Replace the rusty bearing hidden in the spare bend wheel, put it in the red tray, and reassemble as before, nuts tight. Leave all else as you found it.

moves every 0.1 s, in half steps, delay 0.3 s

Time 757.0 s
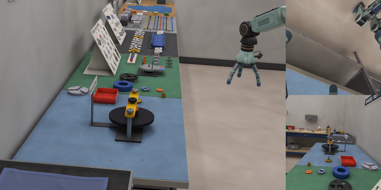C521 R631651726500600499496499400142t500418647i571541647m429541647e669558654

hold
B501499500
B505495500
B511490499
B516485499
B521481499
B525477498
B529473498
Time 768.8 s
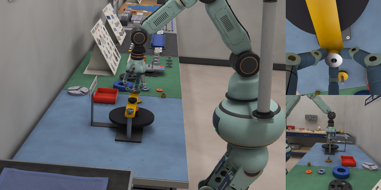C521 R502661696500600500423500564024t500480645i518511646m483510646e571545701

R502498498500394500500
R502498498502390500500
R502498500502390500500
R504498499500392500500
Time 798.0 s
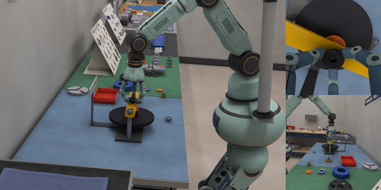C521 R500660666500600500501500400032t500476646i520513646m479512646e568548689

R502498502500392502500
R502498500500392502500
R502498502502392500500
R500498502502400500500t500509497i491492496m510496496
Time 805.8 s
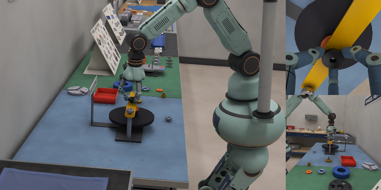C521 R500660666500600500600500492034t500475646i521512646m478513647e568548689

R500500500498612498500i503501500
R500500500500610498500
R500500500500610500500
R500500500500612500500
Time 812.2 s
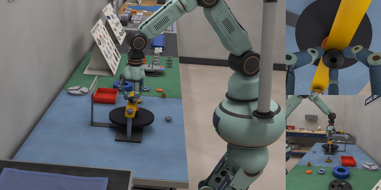C521 R499659666500600500595500467038t500473646i522514646m477514647e568548690

R500500500498610498500
R500500500500612498500
R500500500500612500500i501500500
R500500500500608500500
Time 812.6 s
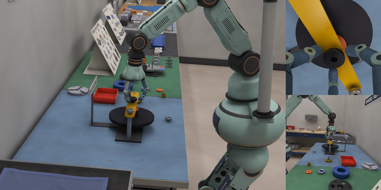C521 R499659666500600500542500409047t500469646i527516646m473515646e568548690

R500500500498608500500t500499500
R500500500498610500500
R500500500498610498500t500504500i496498500m504498500
R500500500500610498500t500504500
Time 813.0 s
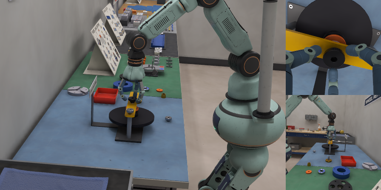C521 R500659666500600500461500408047t500469646i528516646m473515646e568548689

R500500500500610500500i496498500m504498500
R500500500500610500500t500504500i496497500m504498500
R500500500498604500500m504498500
R500500500498580500500t500504500i497498500
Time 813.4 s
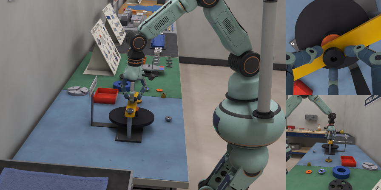C521 R499659666500600500406500466041t500472646i525515646m476514646e568548690

R500500500500550500500t500502500i496498499m503498499
R500500500500524500500t500507498i490495496m509494496
Rt500510495i486493493m513492493
hold
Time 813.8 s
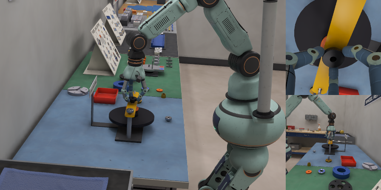C521 R500659666500600500405500532035t500474647i523513647m479513647e568548690

Rt500509496m512492494
R500498500500492500500
R500498500500456500500t500510496i487494494m512492494
R500498500500416500500i487493494m513492494
R500498502500398500500
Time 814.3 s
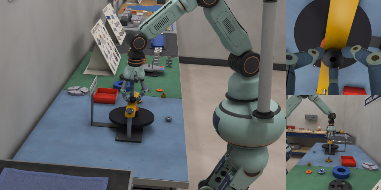C521 R499659666500600500408500538032t500475645i521512646m480512646e568548690

R500498502502394500500t500511496i486492494
R500496502502392502500
R500496502500394500500
R500496502500396500500
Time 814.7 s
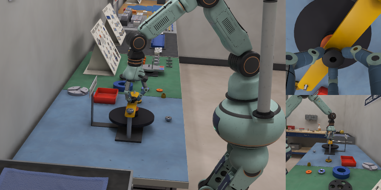C521 R499659666500600499401500488032t500475645i521512646m480511646e568548690

R500496502502396500500i486491493m514491493
R500496500502394502500
R500496500500394502500
R500496502500394500500
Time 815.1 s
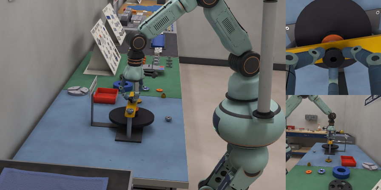C521 R499659666500600500440500420032t500476646i521513646m480512646e568548690

R500496502502394500500
R500496502502392500500
R500496502500392502500
R500496502500396502500
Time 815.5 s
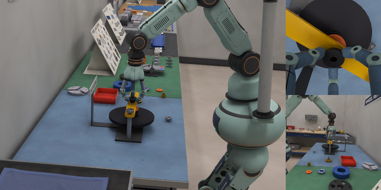C521 R500659666500600500514500401032t500476646i521513646m479512646e568548690

R500494502500396500500
R498494502502394500500
R498498500502402502500
R500500500500440502500
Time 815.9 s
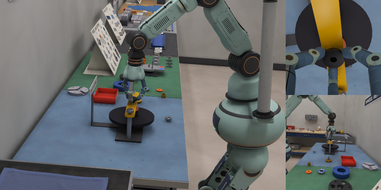C521 R500659666500600500581500441032t500476646i520513646m479511646e569548690

R500500502500478500500
hold
hold
R500484502500502500500i487491494m515492493
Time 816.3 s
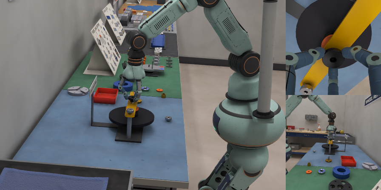C521 R500658666500600500600500503032t500476646i520512646m479511646e569548690

R503470503500508500500
R512470518500530500500
R526478531500554500500
R537492545500576500500
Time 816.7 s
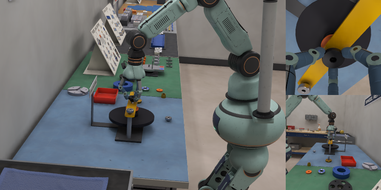C521 R500657666500600500600500504032t500476646i520512646m479512646e569548690

R543506556500588500500
R544516560500594500500
R544522558500594498500
R543526554500592498500
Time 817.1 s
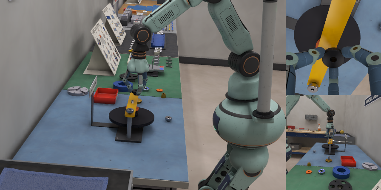C521 R505653672500600500595500468032t500476646i521512646m480512646e575543693

R543528554500594500500
R543530556500594500500
R541532554500592500500
R541534552500594498500
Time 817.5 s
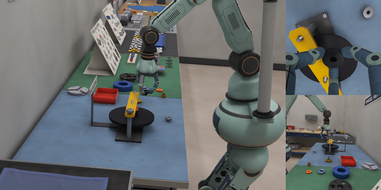C521 R514657685500600500552500414032t500476646i521511646m480512646e580539698

R540536550500594498500
R538538551500592500500
R538538551500592500500i486492493m513490493
R538540551500594500500
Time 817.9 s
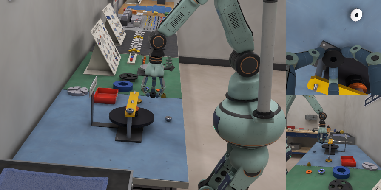C521 R524664697500600500483500401032t500476646i521511646m480512646e583538702

R538542549500594498500
R535542545500594498500
R532542540502592500500
R523542530502584500500
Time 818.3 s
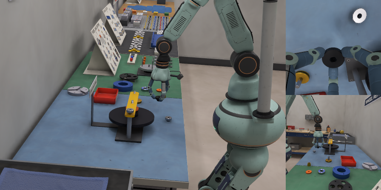C521 R532673708500600499423499436032t500476646i521511646m480511646e581538706

R517540521500572500500
R509536512500544500500
R503530505500518500500
R500520502
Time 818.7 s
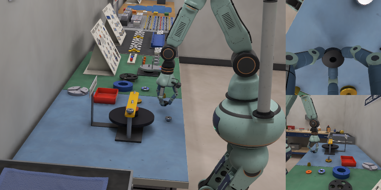C521 R539682716500600500400500498032t500476646i521511646m480511646e576541710

R502512500
R500506500
hold
hold
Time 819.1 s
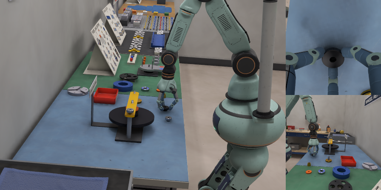C521 R540689718500600500402500519032t500476646i521511646m480511646e571545712

R500500500t500506498i493496497m507496497
R500498500t500501500i499500500m500500501
Rt500498500i502501500m498501500
Rt500496500i503502500m497502500
Rt500493500i506504500m493504500
Rt500493500i506504500m493504500
